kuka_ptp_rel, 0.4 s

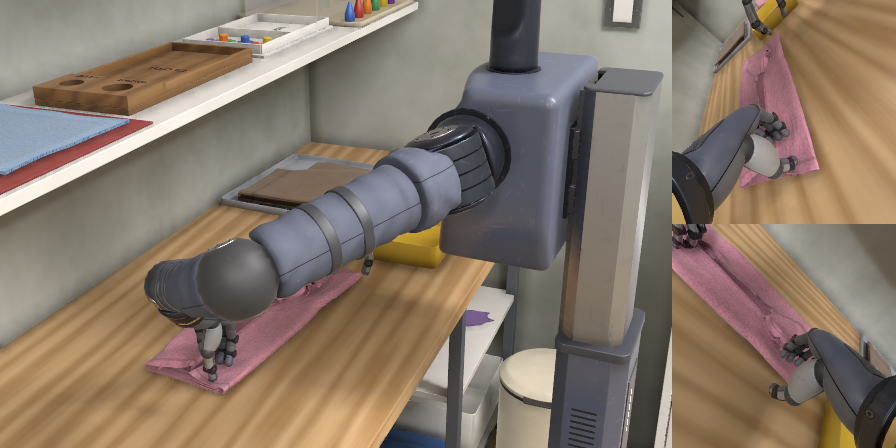R joints 20 32 -53 139 9 -99 53, 364 -90 68, -4 -1 -100, 98 18 -4, 46, tips 15 17 124, 21 77 125, 4 77 125, -12 77 122, -28 79 110. L joints 70 65 -98 101 112 -43 -64, 443 245 20, 0 0 -100, -13 99 0, 34, tips 15 -23 125, 21 -70 125, 4 -72 125, -13 -72 122, -28 -73 109. Torso joints 723. Base. Camera -294 1288 798, 41 -83 -39, -90 -44 -2

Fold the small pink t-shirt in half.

R: PTP_REL {A1 0.44, A2 2.19, A3 1.07, A4 0.74, A5 3.27, A6 2.83, A7 -2.79}
R: GRIP(50.4)
L: PTP_REL {A1 2.14, A2 1.46, A3 1.16, A4 2.31, A5 -0.57, A6 -2.21, A7 3.10}
L: GRIP(51.5)
L: SET_thumb({thumb_x -0.1, thumb_y 0.0, thumb_z -0.1})
L: SET_index({index_x -0.6, index_y -1.9, index_z 0.6})
L: SET_middle({middle_x -0.1, middle_y 0.6, middle_z -0.1})
L: SET_ring({ring_x 0.0, ring_y -2.0, ring_z 0.0})
L: SET_little({little_x 0.0, little_y -2.1, little_z 0.1})
